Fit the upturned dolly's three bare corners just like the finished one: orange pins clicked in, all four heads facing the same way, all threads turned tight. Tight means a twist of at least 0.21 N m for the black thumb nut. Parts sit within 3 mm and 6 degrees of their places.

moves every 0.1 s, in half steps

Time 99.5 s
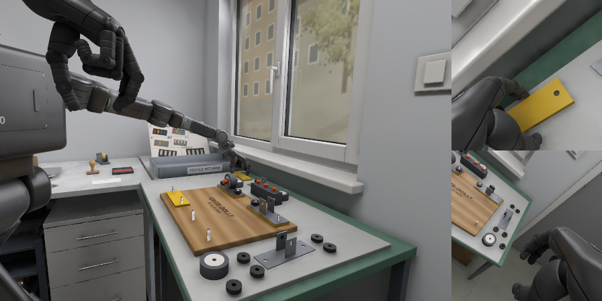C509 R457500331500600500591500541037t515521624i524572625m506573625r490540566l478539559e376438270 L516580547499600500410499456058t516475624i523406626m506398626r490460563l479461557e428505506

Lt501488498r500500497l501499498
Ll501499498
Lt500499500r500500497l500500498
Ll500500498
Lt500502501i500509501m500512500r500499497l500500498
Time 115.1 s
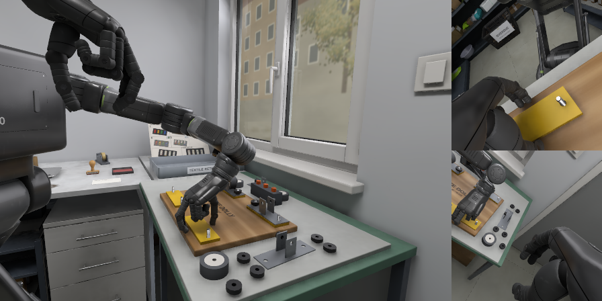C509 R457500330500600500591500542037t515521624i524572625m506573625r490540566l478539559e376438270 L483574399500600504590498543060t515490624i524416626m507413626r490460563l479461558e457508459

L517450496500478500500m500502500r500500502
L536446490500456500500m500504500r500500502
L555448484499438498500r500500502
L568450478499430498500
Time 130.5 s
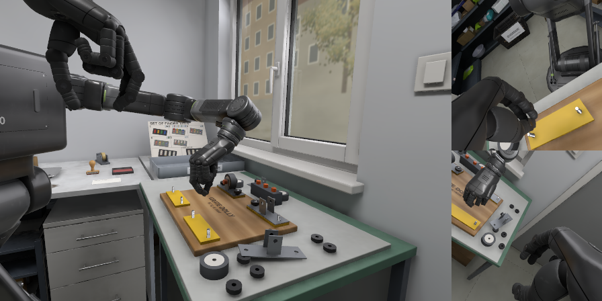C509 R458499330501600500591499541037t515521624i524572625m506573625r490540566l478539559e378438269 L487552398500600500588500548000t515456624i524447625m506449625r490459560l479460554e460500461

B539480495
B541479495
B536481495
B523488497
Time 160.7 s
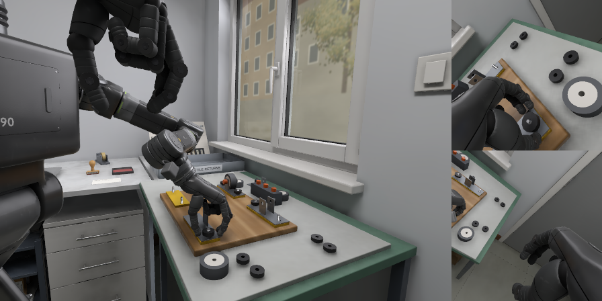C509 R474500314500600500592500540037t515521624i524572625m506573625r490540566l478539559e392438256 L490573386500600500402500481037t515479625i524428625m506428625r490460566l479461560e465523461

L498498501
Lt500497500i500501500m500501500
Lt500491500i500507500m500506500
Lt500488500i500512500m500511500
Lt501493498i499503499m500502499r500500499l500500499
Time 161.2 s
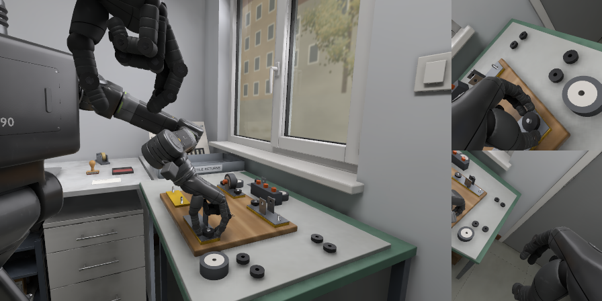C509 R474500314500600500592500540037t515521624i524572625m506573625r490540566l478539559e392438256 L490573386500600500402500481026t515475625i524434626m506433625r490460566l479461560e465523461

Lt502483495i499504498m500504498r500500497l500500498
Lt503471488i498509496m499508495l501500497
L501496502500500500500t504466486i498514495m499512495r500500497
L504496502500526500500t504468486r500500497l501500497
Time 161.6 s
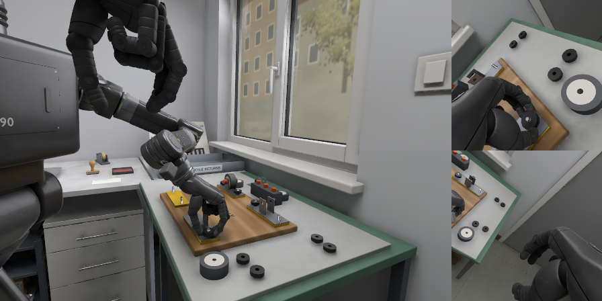C509 R474500314500600500592500540037t515521624i524572625m506573625r490540566l478539559e392438256 L490573386500600500402500482021t514470624i523435625m506435624r490460563l479461557e465523461

L504496502500564500500t505467486i498517494m500514494r500500497
L504496502499588498500r500500497l500500498
L503496500497594500500m500513495r500500497l500500498e473448573
L503496500497590500500l500500498
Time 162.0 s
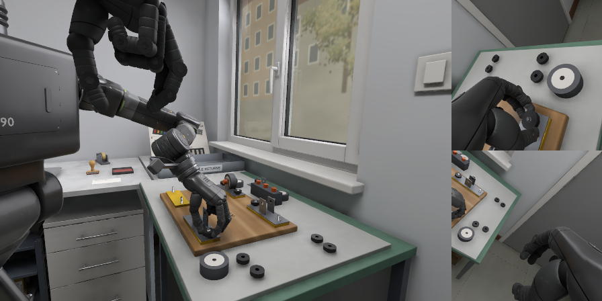C509 R474500315500600500592500540037t515521624i524572625m506573625r490540566l478539559e392438256 L490573386499600501406499534020t515471624i524435624m506437623r490460560l479460554e461515473

L502496499497584500500r500499497l500499498
L500496497499576498500
L499496498500574500500
L499496498498572501500t502466485r499499499l500499499
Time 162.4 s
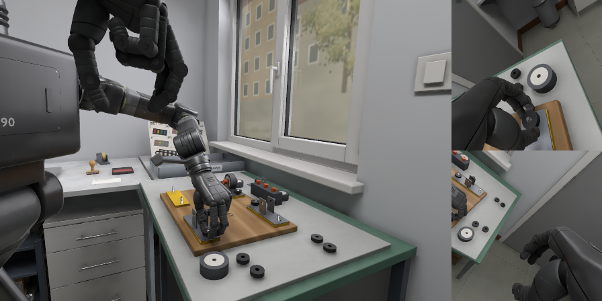C509 R474500315500600500592500540037t515521624i524572625m506573625r490540566l478539559e392438256 L490573386500600501439499579020t517470624i524435624m505437624r491459557l479460552e458507480

L497496497498572501500e514458498
L497496497497570500500
L497496497499570498500t500467486i498518494r500499499l500499499
L496496498499556498500
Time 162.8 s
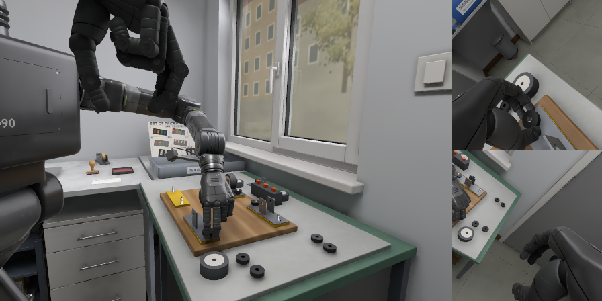C509 R475500315500600500592500540037t515521624i524572625m506573625r490540566l478539559e392439256 L491573386500600500483500599019t519470624i524434625m505438623r490458556l478458552e461501479

L496496498500532500500
Lt496467485m500510495r500499500
hold
hold
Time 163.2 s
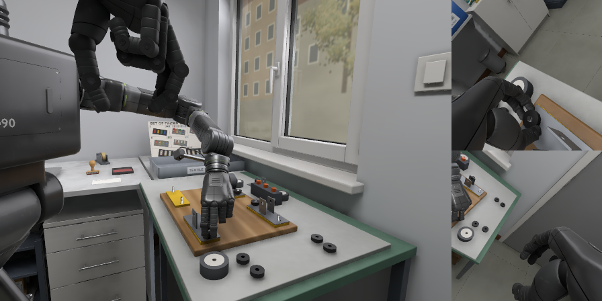C509 R475500314500600500592500540037t515521624i524572625m506573625r490540566l478539559e392439256 L491573386500600500496500600019t519470624i524434625m505439623r490457556l478458551e462501478

L493496498500528500500
L493496498500554500500t495467486
L493496498498566501500
L493496498498568501500
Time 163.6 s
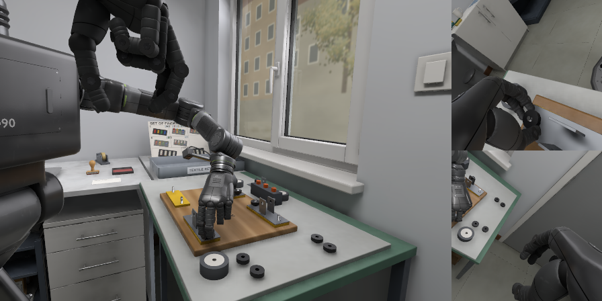C509 R475500314500600500592500540037t515521624i524572625m506573625r490540566l478539559e392439256 L491573386500600500525500597019t519470624i524433625m505439623r490457556l478458551e464504474

L492496499500568500500t494468486e526508457
L492496499500564500500
L492496499501542502500t491469486
L492496499501520502500
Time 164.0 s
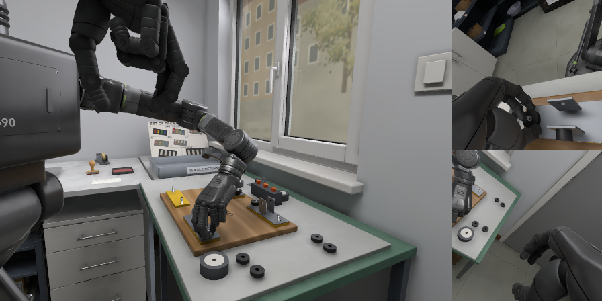C509 R475500314500600500592500540037t515521624i524572625m506573625r490540566l478539559e392438256 L491573386500600499560501580018t520469624i525434625m504439623r490457556l478458551e469505466

hold
Lt490469485
Lt496477491i497515495m501507496
Lt496492498i499505499m501503499
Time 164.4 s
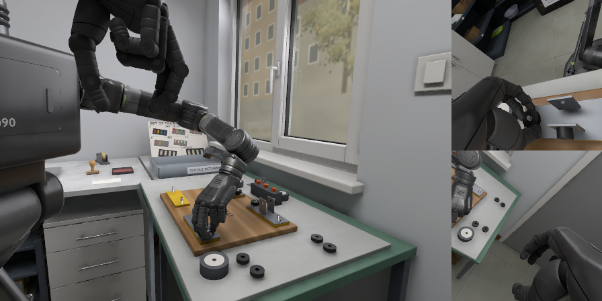C509 R475500314500600500592500540037t515521624i524572625m506573625r490540566l478539559e392438256 L491573386500600499561501579018t521470624i524433625m504439623r490457556l478458551e469505466

Lt500501500i500499500m500499500
Lt499501500m500498500
Lt499501500i500498500m500497500
Lt498501499i500497500m500497500
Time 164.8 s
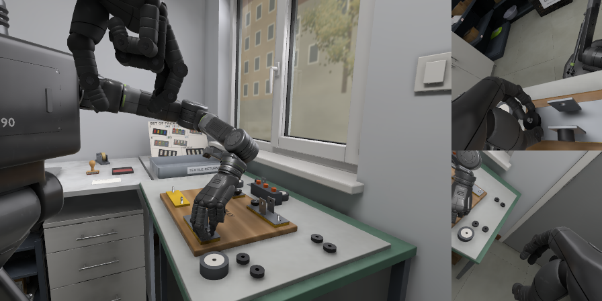C509 R474500314500600500592500540037t515521624i524572625m506573625r490540566l478539559e392438256 L490573386499600500562501579025t521474625i525432625m504437623r490457556l478458551e469505466

Lt498505499i500494500m500494500r500501501l500501501
Lt496507499m501490501r500500503l500500503
Lt495506500i499498500m502492501r500501504l500501504
Lt496502500m502496501r500503505l501502506
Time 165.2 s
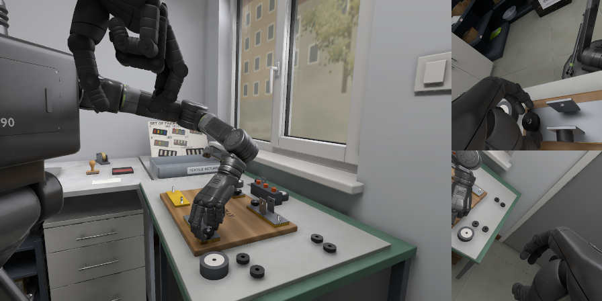C509 R474500314500600500592500540037t515521624i524572625m506573625r490540566l478539559e392438256 L490573386499600500562501578038t516480624i524427625m505427624r490458560l478459554e469505466

Lt498500501r500502506
Lm501500501l500501502
Lr500499503l500500502
Lr500500502
hold
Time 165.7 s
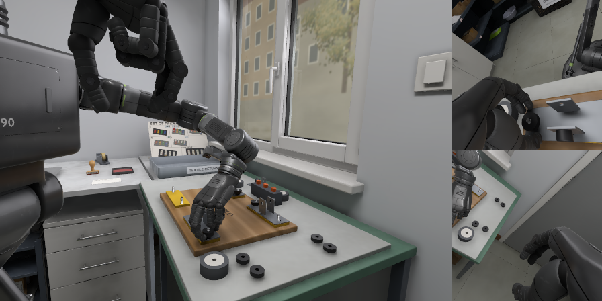C509 R474500314500600500592500540037t515521624i524572625m506573625r490540566l478539559e392438256 L490573386499600500562501578038t515480625i524427625m507427625r490460566l478460559e469505466

L498496501t500501500i500498500m500498500l501501501
L498482501500498500500
L500464500500494500500m500499500
L506458500500486500500
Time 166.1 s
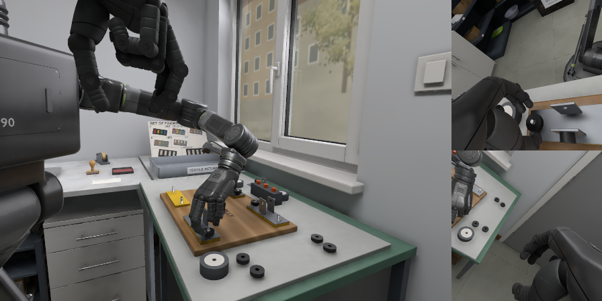C509 R474500314500600500592500540037t515521624i524572625m506573625r490540566l478539559e392438256 L490568386499600500560501580040t515480625i524426625m507426625r490460566l479461560e469504467

L513464500500474500500
L534480500500460500500
L558492500500450500500e497488508
L578498499500440500500e501488502
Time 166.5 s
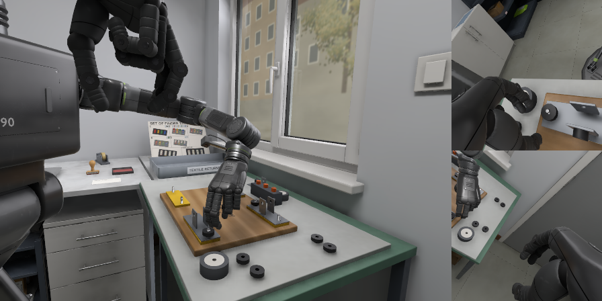C509 R474500314500600500592500540037t515521624i524572625m506573625r490540566l478539559e392438256 L499565386499600500533500594040t515480625i524425625m507426625r490460566l479461560e468502469

L589498500502430499500e503486500
L594500498502426499500e505488496
L597498499500426497500e510486487
L595498497499426498500e513484481
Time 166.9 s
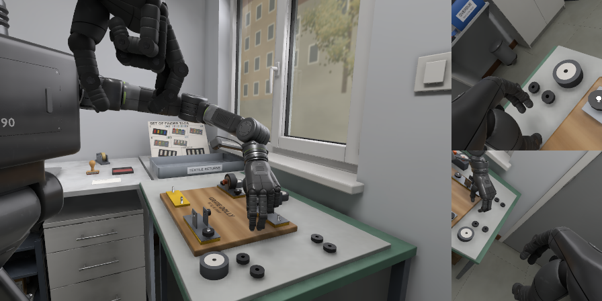C509 R475500314500600500592500540037t515521624i524572625m506573625r490540566l478539559e392438256 L519565385499600500482500598040t515480625i524425625m507426625r490460566l479461560e469499467

L597498499499424498500
L595498497502424499500
L595496497502426499500
L595498497502426499500
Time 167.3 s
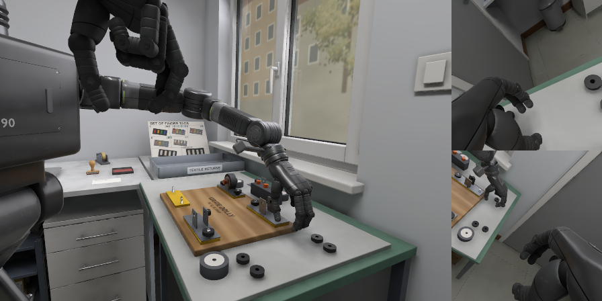C509 R475500314500600500592500540037t515521624i524572625m506573625r490540566l478539559e392439256 L539565384498600500434499575040t515480625i524425625m507426625r490460566l479461560e473495460

L595498497500426497500
L594498498502426499500e526486420
L587498499502432499500
L571496500503444497500
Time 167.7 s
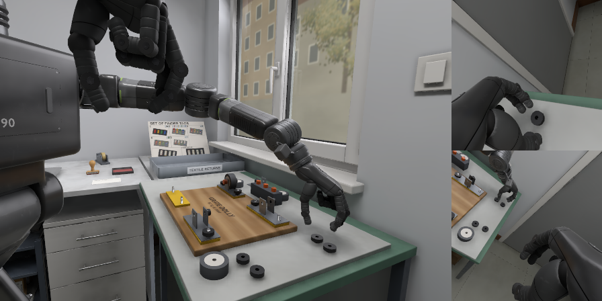C509 R475500314500600500592500540037t515521624i524572625m506573625r490540566l478539559e392438256 L558565384499600499406499534040t515480625i524425625m507426625r490460566l479461560e478493445

L550498499503458497500
L524498500502478499500
hold
hold
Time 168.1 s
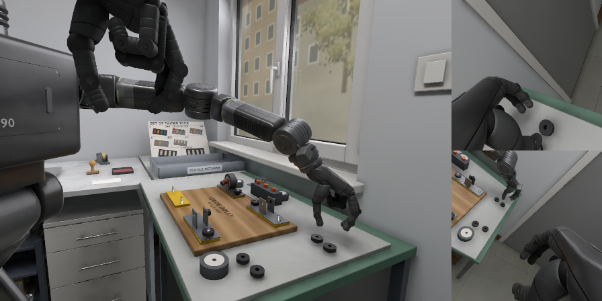C509 R474500314500600500592500540037t515521624i524572625m506573625r490540566l478539559e392439256 L563565383499600500402499521040t515480625i524425625m507426625r490460566l479461560e480494436

L498498501
hold
hold
L498520501
